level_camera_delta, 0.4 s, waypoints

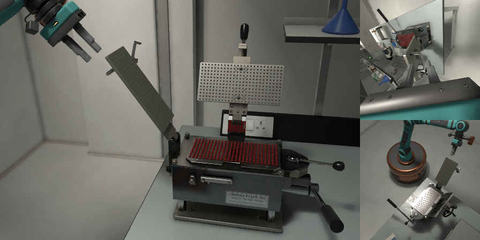R -235 220 925, 64 76 1, -75 63 17, 30. Camera 1435, -1 41 91, 100 2 0

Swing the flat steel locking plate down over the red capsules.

R546559522504492477500
